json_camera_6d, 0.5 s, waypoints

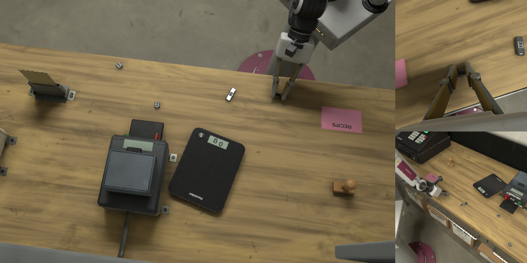R 259 -124 1128, -18 81 56, -96 -26 7, 21. Camera 1902, 2 -33 -94
{"arm": {"position": [0.259, -0.124, 1.128], "rotation": [-0.202, 0.522, -0.829, -0.963, -0.258, 0.073], "gripper": 0.021}}

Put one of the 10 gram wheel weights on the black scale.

{"arm": {"position": [0.215, -0.092, 1.063], "rotation": [-0.281, 0.477, -0.833, -0.925, -0.367, 0.102], "gripper": 0.001}}
